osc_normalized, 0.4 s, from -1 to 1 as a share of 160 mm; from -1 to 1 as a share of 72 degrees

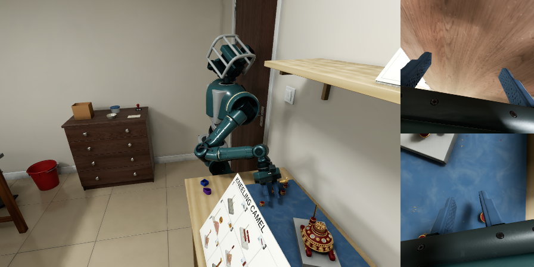R 53 -592 76, 9 -52 -85, -99 -16 -1, 38. L 213 455 408, 82 16 -55, 17 -98 -3, 110. Base. Camera -394 -1270 733, 17 89 -41, 98 -20 -3

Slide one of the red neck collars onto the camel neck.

[-0.179, 0.228, -0.061, 0.012, -0.001, 0.094, 0.30, 0.000, 0.000, 0.000, 0.000, 0.000, 0.000, -1.00, 0.000, 0.000, 0.000]
